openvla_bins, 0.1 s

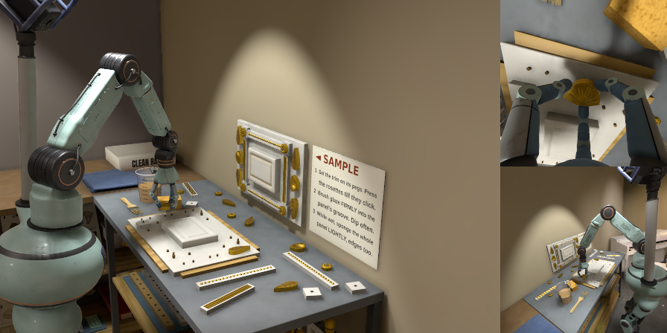R -316 143 1997, -1 96 27, 97 -5 23, 42, tips 0 -28 146, 24 14 147, -27 15 146. Base. Camera 755, 1 -96 -27

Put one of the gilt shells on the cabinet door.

128 132 129 128 128 128 48 128 128 128 128 128 128 128 128 128 128 128 128
